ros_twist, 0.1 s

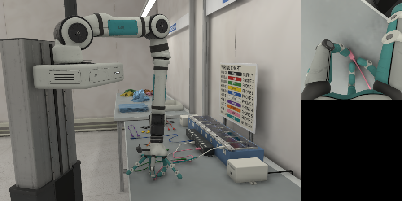R 302 183 856, 2 -32 -95, -4 95 -32, 29, tips 0 -23 133, 113 -37 129, 14 18 132, -13 18 132, -113 -36 129. Base. Camera 586 -832 1366, -27 95 -16, 96 27 -3

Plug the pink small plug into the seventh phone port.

twist: {linear: {x: -0.001, y: 0.000, z: -0.005}, angular: {x: 0.00, y: 0.00, z: 0.00}}
gripper: {position: 0.030}
thumb: {thumb_x: 0.000, thumb_y: 0.000, thumb_z: 0.000}
index: {index_x: 0.000, index_y: 0.000, index_z: 0.000}
middle: {middle_x: 0.000, middle_y: 0.000, middle_z: 0.000}
ring: {ring_x: 0.000, ring_y: 0.000, ring_z: 0.000}
little: {little_x: 0.000, little_y: 0.000, little_z: 0.000}
cmd_vel: {linear: {x: 0.000, y: 0.000}, angular: {z: 0.00}}
